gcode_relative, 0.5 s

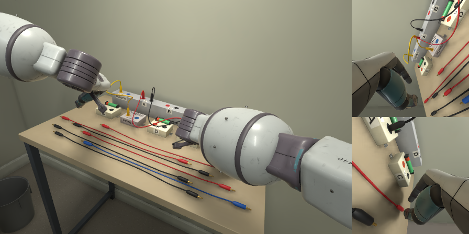R 845 -345 42, 5 -68 -73, 99 -7 12, 9, tips 22 37 153, 23 79 155, 8 54 93. L 745 211 161, 8 67 -74, -99 -3 -13, 21, tips 21 -29 153, 23 -86 155, 9 -54 93. Base. Camera 260 -314 483, 82 30 -48, 40 -91 11

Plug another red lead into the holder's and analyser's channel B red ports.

T1 G91 G1 X0.0 Y0.0 Z0.0 A0.0 B0.0 C0.0 S9.2
T2 G91 G1 X2.4 Y-4.8 Z-53.0 A0.0 B0.0 C0.0 S8.2
T2 M100 (thumb) 0.0 -6.3 -1.4
T2 M100 (index) 0.7 6.7 -1.3
T2 M100 (middle) 0.0 0.3 -2.0
